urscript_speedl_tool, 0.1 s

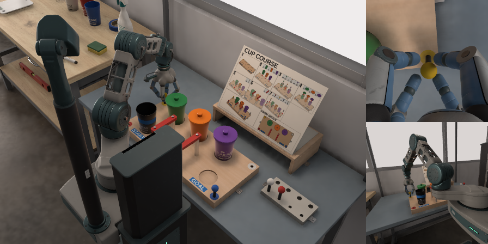R -90 1173 1467, 0 100 0, 16 0 99, 39, tips 0 -29 157, 29 0 158, 0 29 157, -29 0 158. Base. Camera 1226, 0 68 74, 100 0 0

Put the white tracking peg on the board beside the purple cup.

speedl(in_tool([0.000, 0.001, -0.029, 0.00, 0.00, 0.00]), a=5)
rq_move(192)
set_thumb([0.000, 0.000, 0.000])
set_index([0.000, 0.000, 0.000])
set_middle([0.000, 0.000, 0.000])
set_ring([0.000, 0.000, 0.000])
set_base([0.000, 0.000, 0.00])
